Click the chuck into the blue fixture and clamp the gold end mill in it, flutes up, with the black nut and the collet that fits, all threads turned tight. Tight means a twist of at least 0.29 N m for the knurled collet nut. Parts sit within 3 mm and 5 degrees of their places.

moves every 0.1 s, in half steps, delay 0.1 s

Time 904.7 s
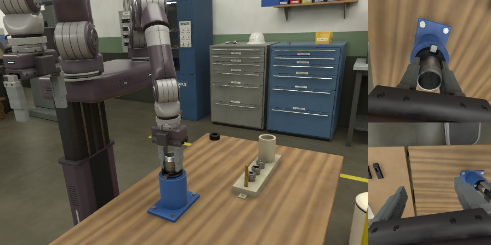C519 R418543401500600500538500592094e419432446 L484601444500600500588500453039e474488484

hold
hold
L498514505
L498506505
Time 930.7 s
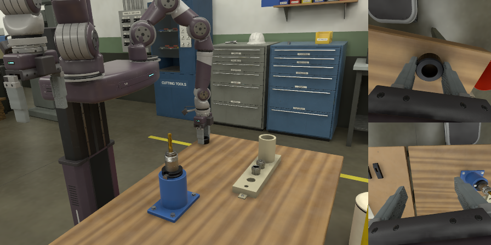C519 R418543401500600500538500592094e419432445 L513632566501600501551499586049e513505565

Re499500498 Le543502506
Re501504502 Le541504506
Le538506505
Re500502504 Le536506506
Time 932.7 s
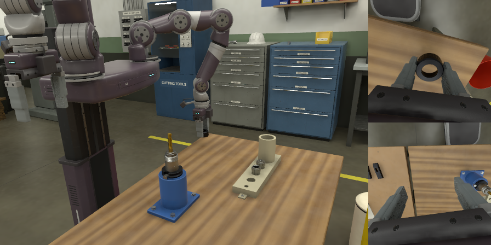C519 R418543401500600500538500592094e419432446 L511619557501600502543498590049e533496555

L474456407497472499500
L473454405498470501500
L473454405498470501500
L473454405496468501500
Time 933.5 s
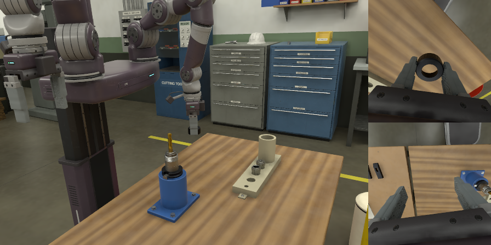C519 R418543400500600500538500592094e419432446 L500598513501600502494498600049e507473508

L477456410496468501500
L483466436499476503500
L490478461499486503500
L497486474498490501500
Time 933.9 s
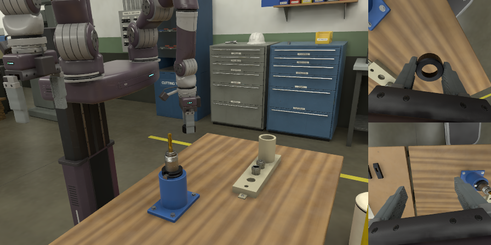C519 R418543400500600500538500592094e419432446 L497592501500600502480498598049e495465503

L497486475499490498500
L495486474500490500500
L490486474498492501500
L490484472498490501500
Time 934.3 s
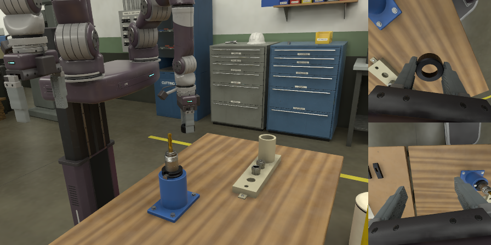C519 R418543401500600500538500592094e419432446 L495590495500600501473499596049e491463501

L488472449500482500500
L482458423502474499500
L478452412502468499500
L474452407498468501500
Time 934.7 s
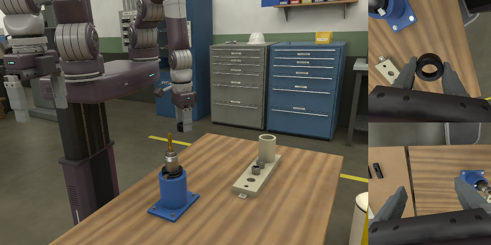C519 R418543401500600500538500592094e419432446 L492582480500600502456498590049e482459499

L474454407498468501500
L477454408498468501500
L477452408498470501500
L476456413498470501500
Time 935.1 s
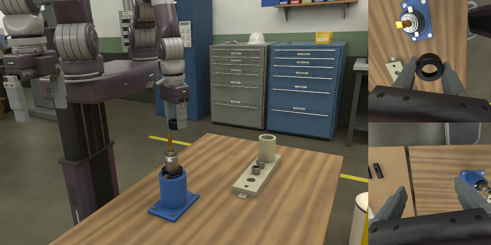C519 R418543401500600500538500592094e419432446 L487573460500600502436498577049e474458497

L479464420498474501500
L482476434498480501500
L487504454498488501500
L494532477
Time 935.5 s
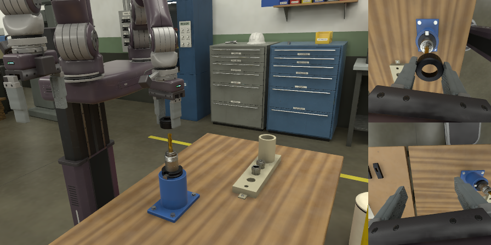C519 R418543400500600500538500592094e419432446 L483569445499600502424498565049e471463493

L497548493
L500554500
L501544502
L500530504
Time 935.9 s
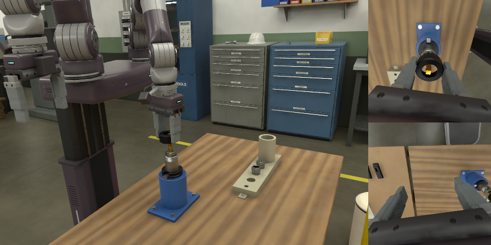C519 R418543401500600500538500592094e419432446 L483579443499600501424498565049e472471488

L500514504
L500502504
hold
hold
L501504504
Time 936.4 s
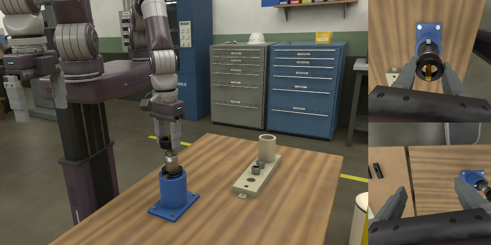C519 R418543401500600500538500592094e419432446 L483582443499600501424499566049e472472488

L506514504497500499500
L506524504
L504528505
L501524504499498498500
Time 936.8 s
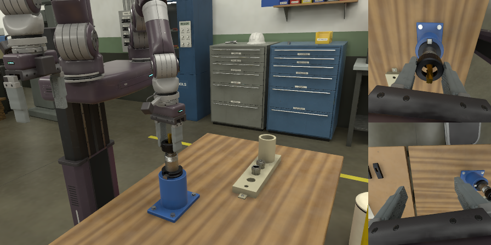C519 R418543401500600500538500592094e419432446 L484587444500600500425500566049e473475486

L500518504
L500514504
L499512503
hold
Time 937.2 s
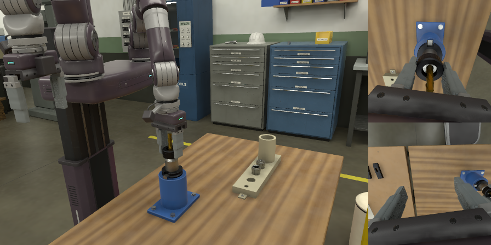C519 R418543401500600500538500592094e419432446 L484590444500600500424500565049e473478485

hold
hold
L499500503498522501500
L499500503497548499500
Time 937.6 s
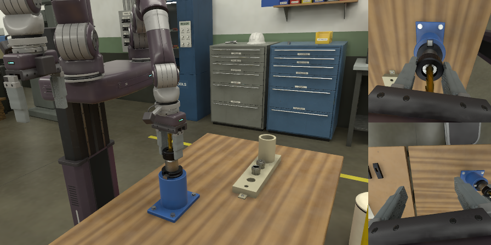C519 R418543401500600500538500592094e419432446 L484591444500600500428500570049e473478485

L499500503499574498500
L499500503499592498500
L499500503499602498500
L499500503499604498500
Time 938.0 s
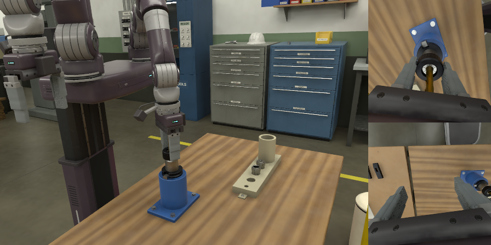C519 R418543401500600500538500592094e419432446 L484591444500600500475500597049e473478485

L499500503499602498500
L499500503499604498500
L499500503499602498500
L499500503499602498500
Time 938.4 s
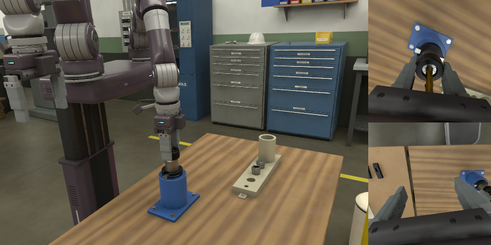C519 R418543401500600500538500592094e419432446 L484591444500600500559500581049e473478485

L499500503500604500500
L500500504500604500500
L500500504499604498500
L500500504499602498500
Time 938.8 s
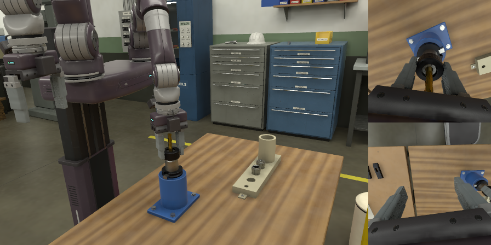C519 R418543401500600500538500592094e419432446 L484591444500600500597500525049e473478485

L501500504499602498500
L501500504501602497500
L501500504501604497500
L501500502499606498500
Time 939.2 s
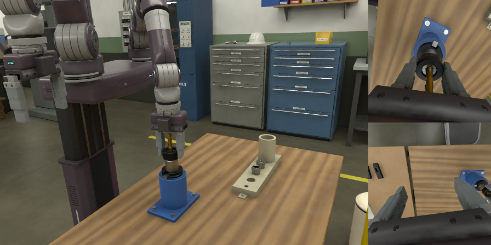C519 R418543401500600500538500592094e419432446 L484591444499600500587501450049e474478485

L501500502499602498500
L501500502499604498500
L501500502499604496500
L501500502499604496500
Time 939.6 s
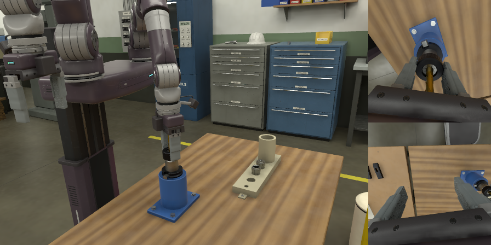C519 R418543401500600500538500592094e419432446 L484591444499600501526501403049e473478485

L501500502499602498500
L501500502497604499500
L501500502497604499500
L501500502499598498500
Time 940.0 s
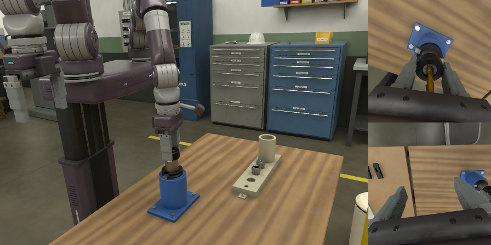C519 R418543401500600500538500592094e419432446 L484591444500600501450501413049e473478485

L501500502500580500500
L501502502500558500510
L501502502500532500500
hold
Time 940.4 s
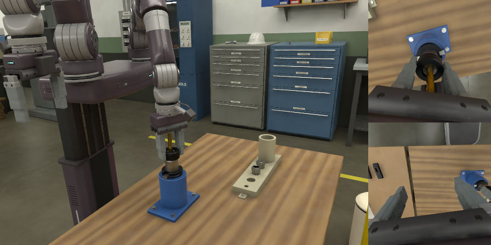C519 R418543401500600500538500592094e419432446 L484591444500600501412500453059e473479485

hold
L498496501498496501500
L499496503498476501500
L499498503500452500500
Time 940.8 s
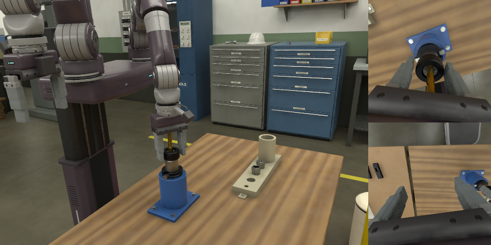C519 R418543401500600500538500592094e419432446 L484591444500600500413500450059e473478485

L499500503500424500500
L499500503500402500500
L499498503500392500500
L499498503500392500500
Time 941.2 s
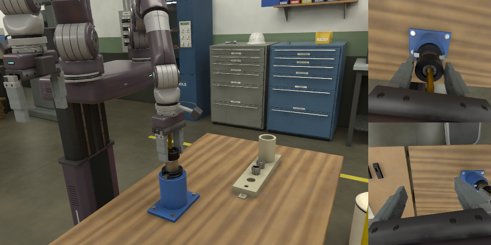C519 R418543401500600500538500592094e419432446 L484591444500600500458500409059e473479485

L500498504500392500500
L500498504500392500500
L499498503498390501500
L499498503498390501500
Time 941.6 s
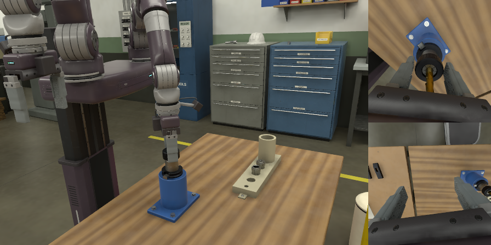C519 R418543401500600500538500592094e419432446 L484591444500600500538500408059e473479485

L499498503501390502500
L499498503501390502500
L499500503500392500500
L501498502498392501500
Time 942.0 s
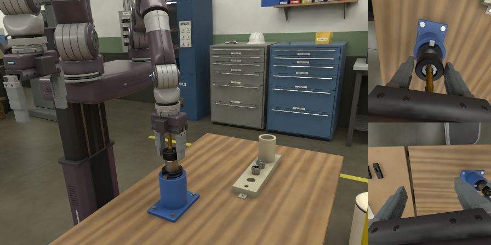C519 R418543401500600500538500592094e419432446 L484591444500600500594500466059e473479485

L499498503498392501500
L499498503500390500500
L499498503501392502500
L499498503499392503500
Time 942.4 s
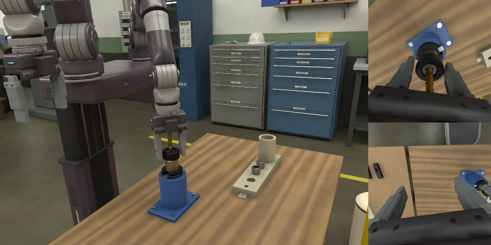C519 R418543401500600500538500592094e419432446 L484591444500600500584500555059e473479485

L499500503498390501500
L499500503500390500500
L499498503500390500500
L499498503498390501500
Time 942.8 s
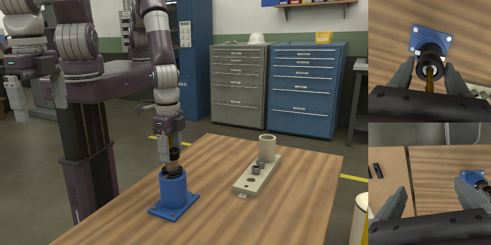C519 R418543401500600500538500592094e419432446 L484591444500600500526500597059e473479485

L499498503498392501500
L500498504501390502500
L501498502500392500500
L501498502498392501500
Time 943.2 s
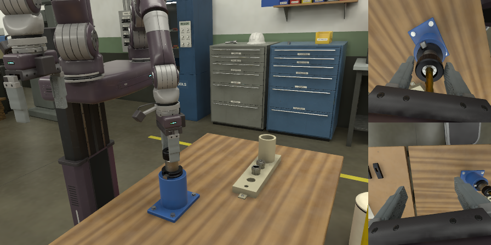C519 R418543401500600500538500592094e419432446 L484591444500600500438500578059e473479485

L499498503498392501500
L499498503500394500500
L499498503500414500500
L499498503500438500500
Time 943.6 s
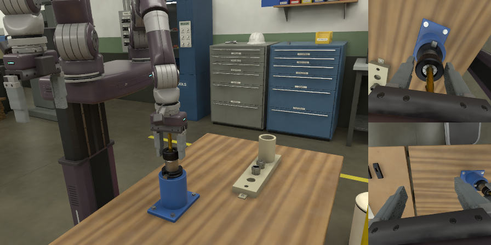C519 R418543401500600500538500592094e419432446 L484591444500600500401500515059e473479486

L499498503500466500500
hold
hold
L500500504500502500460
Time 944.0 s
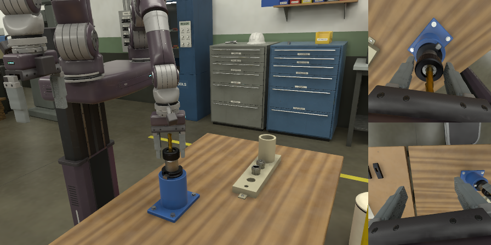C519 R418543401500600500538500592094e419432446 L484591444500600501400500500059e473479486

L500500504498500501460
L501498502498500501460
L499498503500500500490
L499498503500500500490
L499498503500500500490
hold
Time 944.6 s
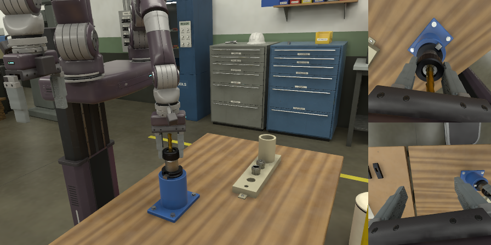C519 R418543401500600500538500592094e419432446 L484591444500600500400500500049e473479486

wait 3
L499498503500524500500
L499498503500550500500
L499498503500576500500
L499498503500598500500
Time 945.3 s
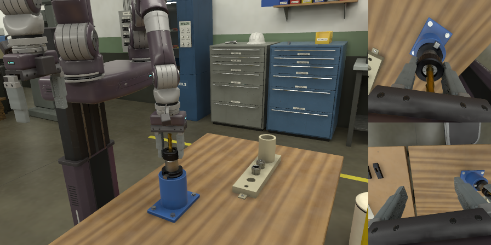C519 R418543401500600500538500592094e419432446 L484591444500600500406500533049e473479486

L499498503499608498500
L499498503499608498500
L499498503499608498500
L499498503499610498500
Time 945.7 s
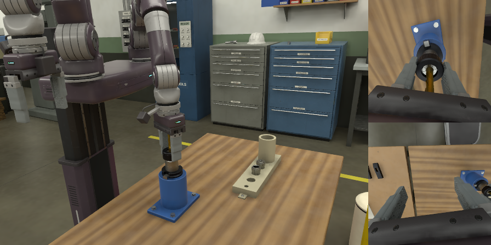C519 R418543401500600500538500592094e419432446 L484591444499600500460500592049e473479486

L499498503499610498500
L499498503499608498500
L499498503499610498500
L498498501499610498500
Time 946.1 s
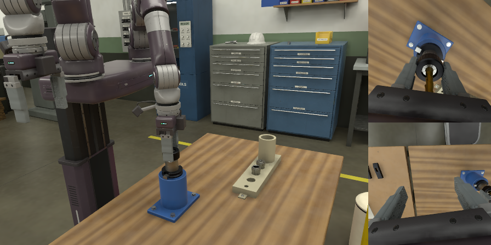C519 R418543401500600500538500592094e419432446 L484591444499600501551500586049e473479486

L498498501499608498500
L498498501497608499500
L498498501497610499500
L498498501497608499500
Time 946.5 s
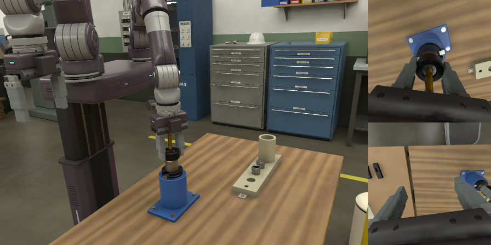C519 R418543401500600500538500592094e419432446 L484591444499600501597501522049e473480486

L498498501497608499500
L498498501497610499500
L498498501497610499500
L498498501497610499500
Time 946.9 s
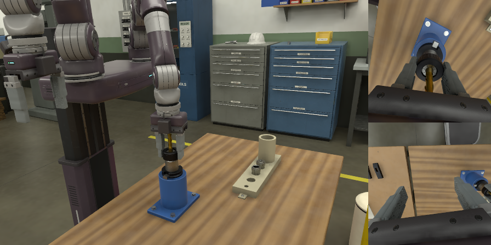C519 R418543401500600500538500592094e419432446 L484591444500600501588501452049e473480486

L498498501497608499500
L498498501497610499500
L498498501498610501500
L498498501498610501500
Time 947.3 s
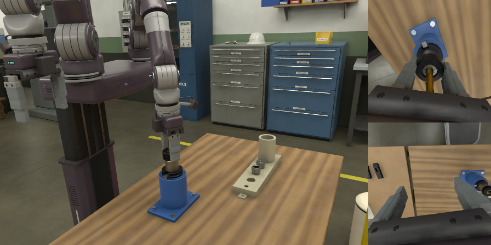C519 R418543401500600500538500592094e419432446 L484592444500600501513501401049e473480486

L498498501498608501500
L498498501498608501500
L498498501498610501500
L498498501498606501500
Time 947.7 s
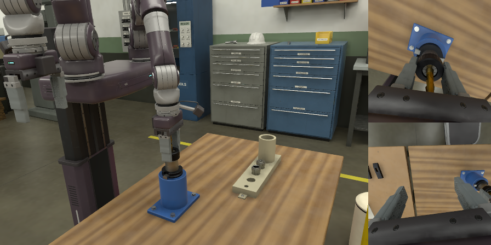C519 R418543401500600500538500592094e419432446 L484592444500600501444501417049e473480486

L499498503498586501500
L499498503498562501510
L499498503500532500500
L499498503500510500500
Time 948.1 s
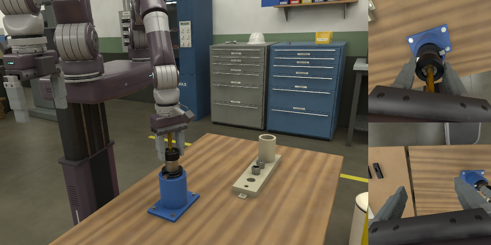C519 R418543400500600500538500592094e419432446 L484592444500600501412501452059e473480486

hold
L499498503498496501500
L499498503498476501500
L499498503500452500500
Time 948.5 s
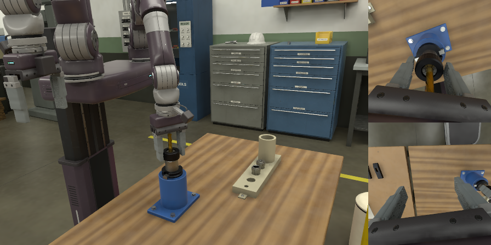C519 R418543401500600500538500592094e419432446 L484592444500600500415500447059e473480486

L499498503500424500500
L499498503498402501500
L501498502498392501500
L501500502501390502500
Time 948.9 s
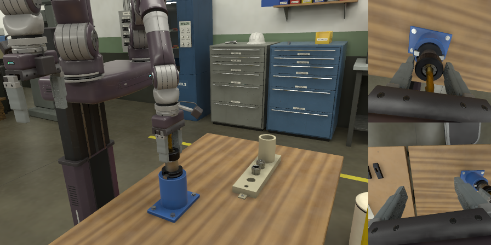C519 R418543401500600500538500592094e419432446 L484591444500600500478500402059e473480486

L499500503501392502500
L499498503500392500500
L499498503500390500500
L499498503500392500500
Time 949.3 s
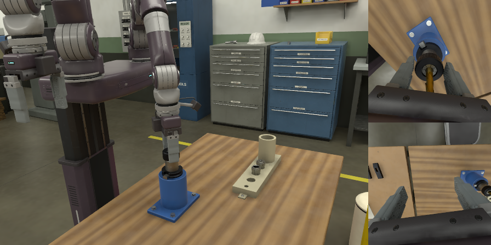C519 R418543401500600500538500592094e419432446 L484592444500600500557500418059e473480486

Re499502498 L500498504500392500500e502496493
L500498504498390501500
L499500503498390501500
L499498503501392502500
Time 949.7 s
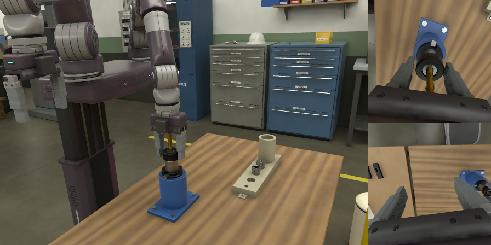C519 R418543401500600500538500592094e419432446 L484592444500600500597500476059e473479486

L499498503501390502500
L501498502498390501500
L501498502498390501500
L499498503500390500500
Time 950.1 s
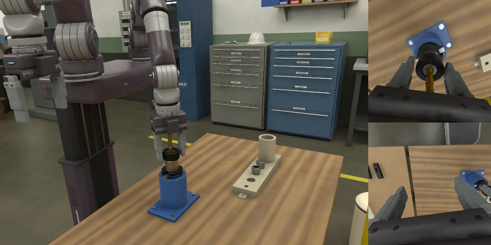C519 R418543401500600500538500592094e419432446 L484592444500600500584500555059e473479486

L499498503500390500500
L499498503498392501500
L499498503498392501500
L499498503499392503500
